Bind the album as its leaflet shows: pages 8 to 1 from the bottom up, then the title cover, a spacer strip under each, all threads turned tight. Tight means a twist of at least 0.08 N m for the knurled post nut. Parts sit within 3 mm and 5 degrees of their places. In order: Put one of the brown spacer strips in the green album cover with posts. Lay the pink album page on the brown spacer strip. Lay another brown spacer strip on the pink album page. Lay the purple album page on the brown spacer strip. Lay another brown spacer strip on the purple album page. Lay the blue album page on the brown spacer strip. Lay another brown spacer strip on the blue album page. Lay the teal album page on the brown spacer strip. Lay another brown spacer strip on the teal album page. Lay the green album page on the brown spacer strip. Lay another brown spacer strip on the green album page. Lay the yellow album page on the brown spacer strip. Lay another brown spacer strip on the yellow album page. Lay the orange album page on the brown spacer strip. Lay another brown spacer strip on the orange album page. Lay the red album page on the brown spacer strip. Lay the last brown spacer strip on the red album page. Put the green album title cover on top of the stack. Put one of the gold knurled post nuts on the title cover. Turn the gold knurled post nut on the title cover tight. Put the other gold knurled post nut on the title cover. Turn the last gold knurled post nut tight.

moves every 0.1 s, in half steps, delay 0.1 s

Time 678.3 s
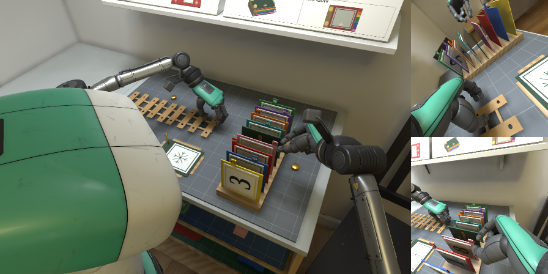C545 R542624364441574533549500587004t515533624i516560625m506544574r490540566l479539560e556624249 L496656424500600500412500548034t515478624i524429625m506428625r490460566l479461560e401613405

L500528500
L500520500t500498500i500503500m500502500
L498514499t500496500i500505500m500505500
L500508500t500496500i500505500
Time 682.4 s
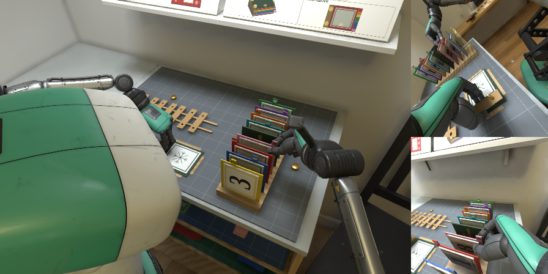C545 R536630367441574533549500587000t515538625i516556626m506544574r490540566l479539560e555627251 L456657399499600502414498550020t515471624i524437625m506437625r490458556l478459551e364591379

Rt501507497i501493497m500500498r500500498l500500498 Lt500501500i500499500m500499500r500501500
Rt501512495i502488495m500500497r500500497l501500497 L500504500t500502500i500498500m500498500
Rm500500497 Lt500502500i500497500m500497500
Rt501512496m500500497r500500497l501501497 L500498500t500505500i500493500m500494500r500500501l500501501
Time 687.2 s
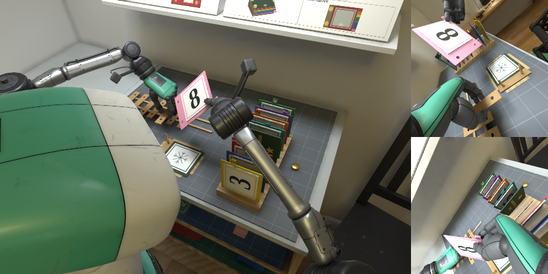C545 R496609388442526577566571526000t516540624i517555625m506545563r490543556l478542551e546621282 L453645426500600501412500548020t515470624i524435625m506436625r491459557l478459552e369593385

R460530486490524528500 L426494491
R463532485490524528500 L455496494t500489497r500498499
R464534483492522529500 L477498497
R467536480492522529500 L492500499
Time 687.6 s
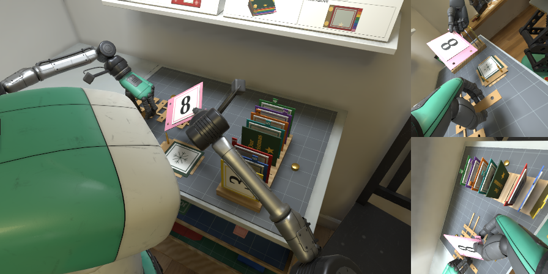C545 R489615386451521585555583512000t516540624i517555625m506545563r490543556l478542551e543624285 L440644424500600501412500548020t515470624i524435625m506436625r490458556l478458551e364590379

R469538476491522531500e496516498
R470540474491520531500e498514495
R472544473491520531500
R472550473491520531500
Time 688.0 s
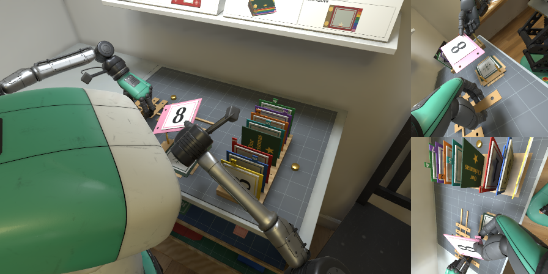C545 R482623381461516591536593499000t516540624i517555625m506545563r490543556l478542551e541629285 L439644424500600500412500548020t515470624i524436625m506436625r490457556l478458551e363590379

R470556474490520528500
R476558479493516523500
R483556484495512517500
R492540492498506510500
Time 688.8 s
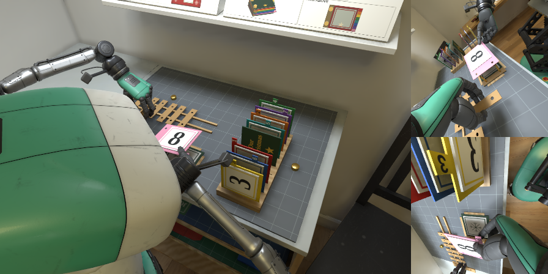C545 R476640375473515595511599488000t516540624i517555625m506545563r490543556l478542551e537643280 L439644424499600500412499548020t515470624i524436625m506436625r490457556l478458551e363590379

hold
R501506498500498500500
R503510497500494500500
R503512497
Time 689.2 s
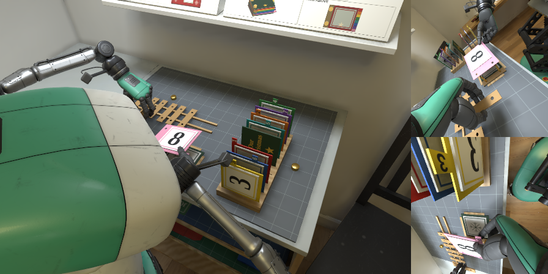C545 R476641375472515595511599488000t516540624i517555625m506545563r490543556l478542551e537643279 L439644424500600500412500548020t515470624i524436625m506436625r490457556l478458551e363590379

R503508499
R500508500
R500510500
R500512500
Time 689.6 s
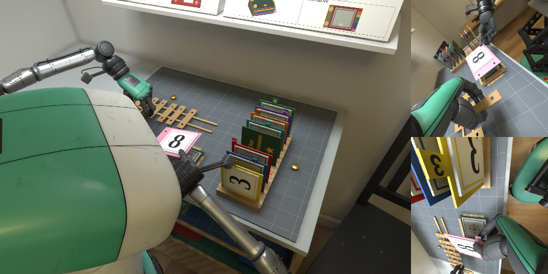C545 R476643375471515594511599488000t516540624i517555625m506545563r490543556l478542551e537643278 L439644424500600500412499548020t515470624i524436625m506436625r490457556l478458551e363590379

R500514500
R498514499
R498514499499500497500
R500510500
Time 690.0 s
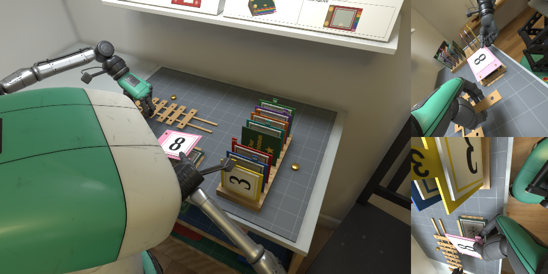C545 R476646375471515594511599488000t516540624i517555625m506545563r490543556l478542551e537645277 L439644424499600500412499548020t515470624i524436625m506436625r490457556l478458551e363590379

hold
hold
hold
R499506497499500497500 L498496499
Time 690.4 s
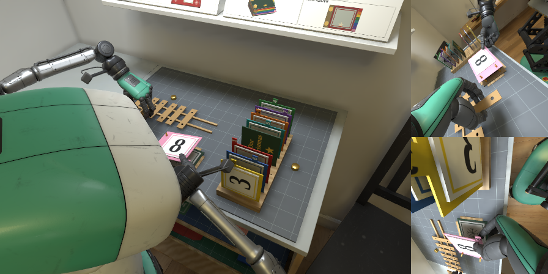C545 R476647375471516594513598487000t516540624i517555625m506545563r490543556l478542551e537645277 L439644424500600500412499548020t515470624i524436625m506436625r490457556l478458551e363590379

R499512497 L498494499
R498516499499500497500 L500492500
R498520499498500495500t502508497i501491497 L500492500
R498520499498500495500t500503499i500497499
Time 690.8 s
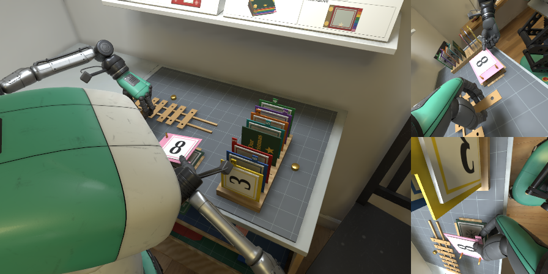C545 R476650375471517594514598487000t516540624i517555625m506545563r490543556l478542551e537645276 L439643424500600500412499548020t515470624i524436625m506436625r490457556l478458551e363590379

R497518501497500497500t500499500i500501500 L500498500
Rt500499500i500502500
R500502500t500498500i500502500
R500500500t500498500i500502500
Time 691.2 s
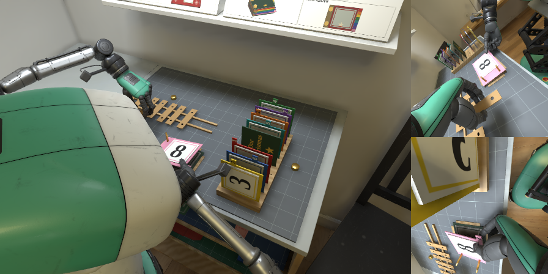C545 R476653375472519594517597485000t516538624i516556625m506545563r490543556l478542551e536646277 L439643424500600500412499548020t515470624i524436625m506436625r490457556l478458551e363590379

R501500498t500495500i500505500m500500502r500499501l500499501
R502498490t500495500i499505500m500501504r500499504
R507494479m500499507l501498505
R511490463m500499504r500499507l501499503
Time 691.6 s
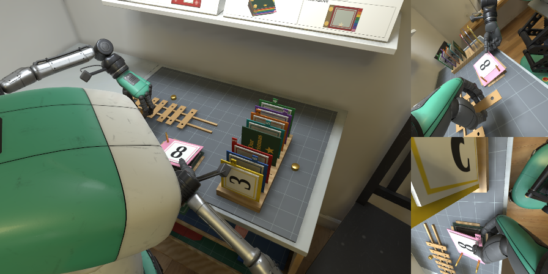C545 R476653374472519594517597485004t516534624i516561625m506545565r490542557l478541552e537646276 L439643424500600500412499548020t515470624i524436625m506436625r490457556l478458551e363590379

R516484452501500498500t499500500m500498507r500499507l501499507 L502498496
R518458462498496495500t500505499i500495499r500499505 L507498488
R521430481496490490500t500509498i501491498m500500501r500500499l500500501 L514496478
R524410499494482482500t500500501i500499500m500501502r500500501l500500501 L524496462500502500500
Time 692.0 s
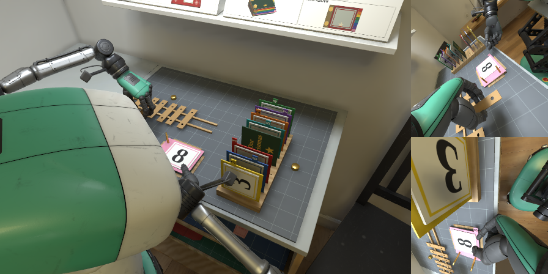C545 R479649366471520594519597485005t515533624i516562625m506543573r490541565l479539558e541644271 L439643423499600500412499548020t515470624i524436625m506436625r490457556l478458551e363590378

R527402509492476477500 L535498447
R528402516491474475500r500500502 L541498439501502498500
R528410520494474474500e518410534 L540500436499502497500
R530418521494474474500e519404521 L540506436
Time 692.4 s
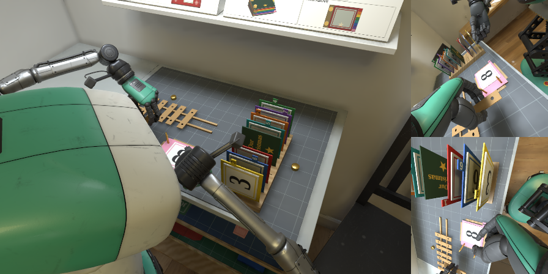C545 R485627367459532585538591484004t515534625i516560625m506544574r490540566l478539559e546625280 L447642411500600501413500550020t515470624i524436625m506436625r490457556l478458551e362588376

R534424523496476474500e514412514 L538512440498502499500
R536434522498474473500e512416503 L531518452
R538442522501474472500e510428496 L522522468
R543450522503474473500e508446492 L511516483
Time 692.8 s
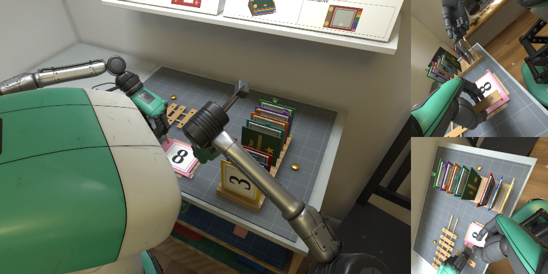C545 R491614371452542577555583490004t515533625i516561625m506544574r490540566l478539559e548611281 L454645401500600500414500550020t515470624i524436625m506436625r490457556l478458551e362588377

R545458521504474474500e502466494 L503510493
R546466519506474474500
R546472519509476473500 L500502500
R549478518509476473500
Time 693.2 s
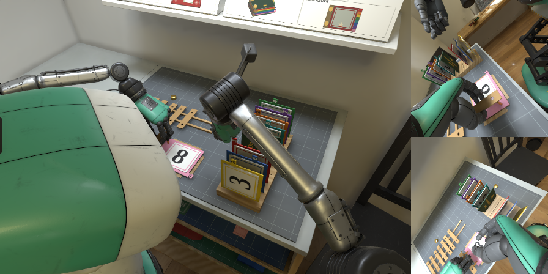C545 R500605375446550568571571504004t515533625i516561625m506544574r490540566l478539559e550602280 L455647399500600499414500550020t515470624i524436625m506436625r490457556l478458551e363588377

R551484519511474474500
R552488520510474476500 L500498500
R553492518510474476500
R556496517512474477500
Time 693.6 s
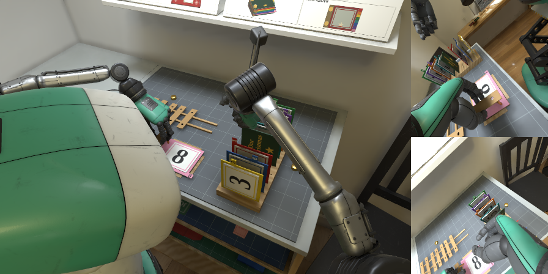C545 R511602379444555561580556523004t515533625i516561625m506544574r490540566l478539559e551600277 L455648399500600499414501550020t515470624i524436625m506436625r490457556l478458551e363588377

R558502518512472477500
R560506517512472477500
R562508517511472479500
R565514516511472479500
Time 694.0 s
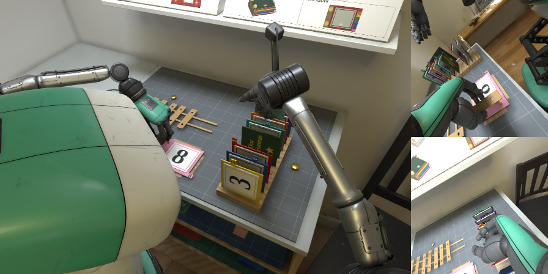C545 R523602383441561554581539544004t515533625i516561625m506544574r490540566l478539559e553602273 L455648399500600499414501550020t515470624i524436625m506436625r490457556l478458551e363588377

R567518515511472479500
R570524514510470480500
R572528515510470480500
R572534515510470480500
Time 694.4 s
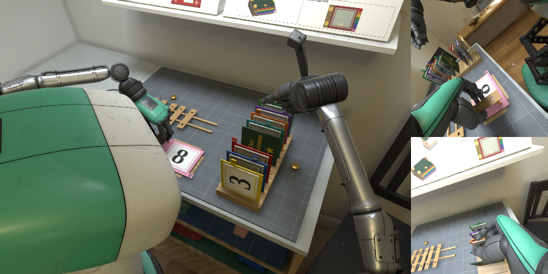C545 R537606386440565546574523563004t515533625i516561625m506544574r490540566l478539559e554606271 L455648399500600500414501550020t515470624i524436625m506436625r490457556l478458551e363588377

R572536515512470481500
R567542517512470481500
R560548518510472480500 Lt500490498i499506499
R539552521507476483500
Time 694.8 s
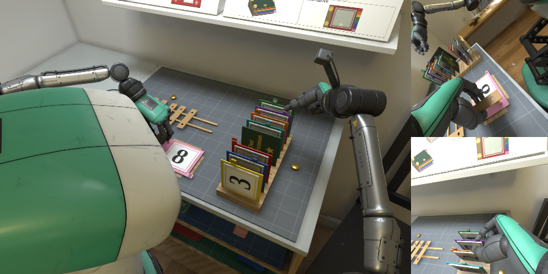C545 R554616390440571537558507582004t515533625i516561625m506544574r490540566l478539559e551612275 L455648399500600500414501550020t515470624i524436625m506436625r490457556l478458551e363588377

R519548521505482487500
R503534514
R497516507502498496500
hold
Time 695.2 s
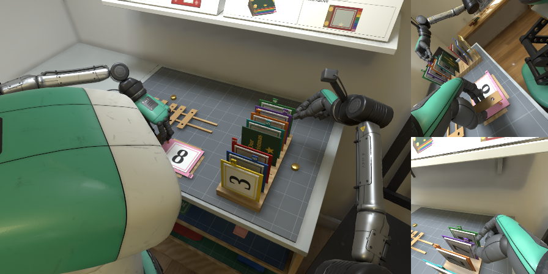C545 R558624393441574532549501587004t515533625i516561625m506544574r490540566l478539559e549614279 L455648399500600499414501550020t514471624i523436625m506436625r490457556l478458551e363588377

hold
Lt501490497i500504498m500505498
hold
R498500499
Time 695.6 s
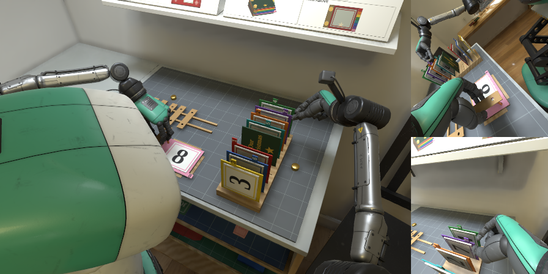C545 R557625393441574533549500587004t515533625i516561625m506544574r490540566l478539559e549614279 L455648399500600499414501550020t514471624i523436625m506436625r490457556l478458551e363588377

R495502502 L501500498499498502500t501489497
R491506505499500502500 L501502498497496501500i499505499
R488512508 L501506498
R485518511 L500510500500498500500
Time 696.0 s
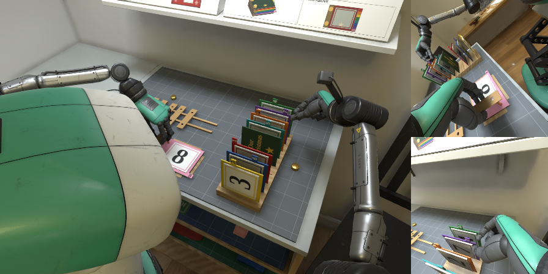C545 R556625394441574532549500587004t515533625i516561625m506544574r490540566l478539559e549614279 L455648398500600499413500549020t514471624i524436624m506436625r490457556l478458551e363588377

R483520510 L500514500
R484518506t500505499i500498500 L500516500
R490512504t500507499i500496500 L500520500
R494506504 L498526499
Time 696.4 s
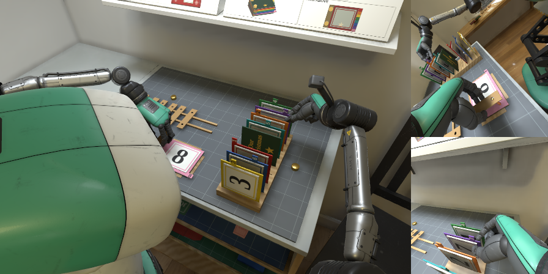C545 R553629396441574532548501587004t515534625i516560625m506544574r490540566l478539559e548616280 L456651398500600499413500548020t514471624i523436625m506436625r490457556l478458551e363588378

Rt500504500i501495500 L498528499
R498502499t500503500i501495500 L501526498t501492498i500504499m500504498
Rt500502499i500497499 L500520500t500497500i500501500m500501500
Rt501507497i501493497m500499497r500500498l501500499 L500512500t500501500i500499500m500499500
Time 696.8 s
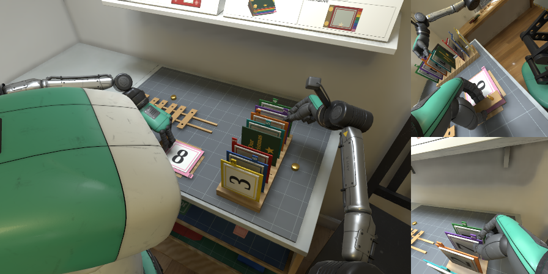C545 R552630396441574532549501587000t515539625i516557626m506544574r490540566l478539559e548617280 L455656398500600498413501549020t514471624i523436625m506436625r490457556l478458551e364589379

Rt501512495i502489495r500500497l501500497 L500506500t500501500i500498500
Rm500500497 Lt500502500i500498500m500498500
Rt501512496i502489496m500500497r500500497 Lt500502500i500497500m500497500
R500498500m500500497r500500497l501500498 L500496500t500505500i500496500m500495500r500501501l500501501
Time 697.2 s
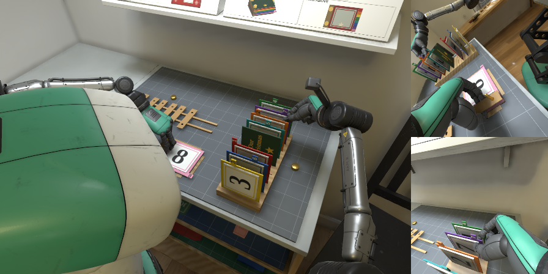C545 R552631396441574532549501587000t515540624i517555625m507544571r490540563l479539557e548617280 L455658398500600499413500548024t514473624i524434625m506434625r490457556l478458551e364589379

R500494500m500500497l501501498 L500482500i500496500r500501502l500500503
R500490500t501511496m500500497r500500497l500501498 L499464502t501503500m500497500r500502506l500502505
R501484498m500500497l500500498 L503434508i500498500r500501504l500501503
R501478498m500500497r500501497l500500498 L511416520r500503504l501502505
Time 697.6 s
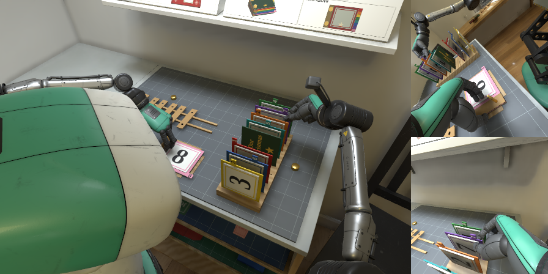C545 R552630396441574532549501587000t515541624i516556625m507544568r490540561l479540554e548616280 L456655399500600499413500549033t514477624i524430625m506430625r490458558l478459554e363588378

R500472500 L527436548r500502503
R500470500m500500497r500501498l500501498 L541472578r500501503l501501503
R499474502 L550498593r500500502l500500502
R499476502m500501498r500501498 L551508595502500501500r500500502
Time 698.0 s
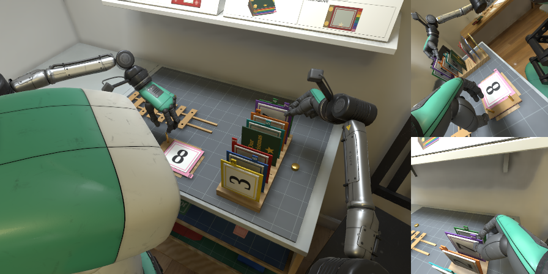C545 R552624396441574532549501587000t515541624i517556625m507544565r490541558l479540552e548614281 L461642408500600499413500549034t515478624i524429625m506429625r490461563l479461558e368592385

R500480500 L550516593r500500502
R499486497 L547522589r500499501
L539532573r500499501
L529536551504500500500
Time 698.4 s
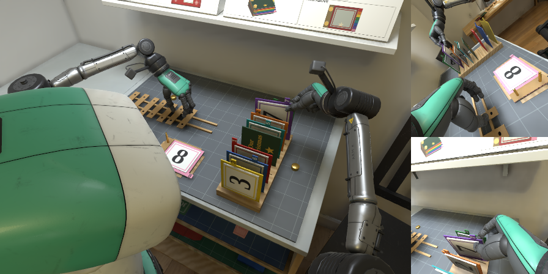C545 R552621396441574532549501587000t515541624i517556625m507545563r490542556l478541551e548612281 L471645428500600499413500549034t515478624i524429625m506429625r490461565l478461560e383604398

L515528526
L504518510
L499508502
hold
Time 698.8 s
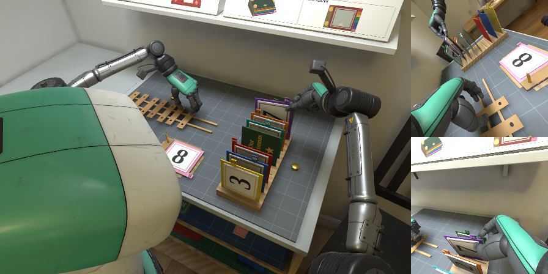C545 R552621396441574532549501587000t515541624i517556625m507545563r490542556l478541551e548612281 L475651436500600500413499549034t515478624i524429625m506429625r490460566l478461560e390608401

hold
L501514498
L499528497
L499534497
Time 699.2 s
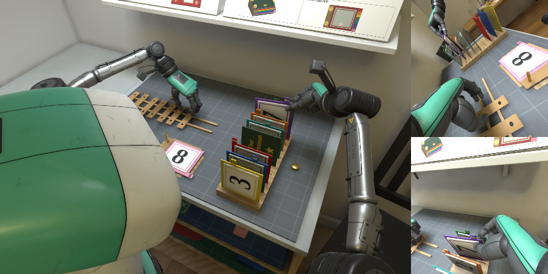C545 R552621396441574532549501587000t515541624i517556625m507545563r490542556l478541551e548612281 L475653435500600501413499549034t515478624i524429625m506429625r490460566l478461560e389608401

R500494500 L500532500
R497476501501500503500 L500528500
R491454505500504504500 L500520500t500497500i500501500m500502500
R472438516500514511500 L498512499t500495500i500503500m500504500
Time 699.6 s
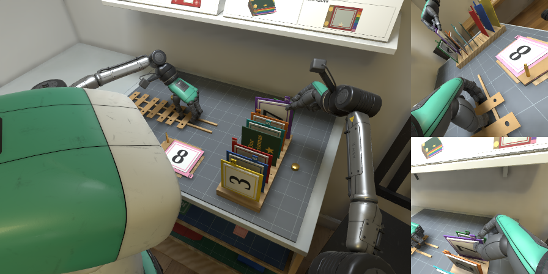C545 R552617397440573533549501587000t515541624i517556625m507545563r490542556l478541551e548609282 L475660435500600501413499549034t515478624i524429625m506429625r490460566l478461560e389609401

R454436526499522519500 L498508499t500495500m500504500
R445450533499526523500 Lt500495500i500503500m500504500
R442468536499528523500 Lt500495500i500503501m500504501
R440484534498528525500 Li500503501
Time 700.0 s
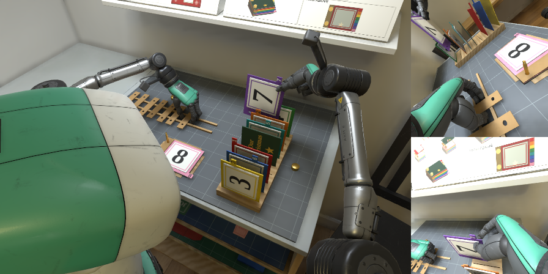C545 R542606403437565542562509578000t515541624i517556625m507545563r490542556l478541551e546605285 L475661435500600501413499549025t515473625i524432625m506434625r490460566l478461560e389609400

R443488528499528528500 Li500504500m500502500
R443494522497528527500t503511496r499501499l500501500 Lt501494498i500501499m500502498
R444496515496528526500e494504510 Lt501489497i499503499m500504498r500500498l501500498
R442502508495528528500 L503498499t501486496i499503499m500505498r500500497
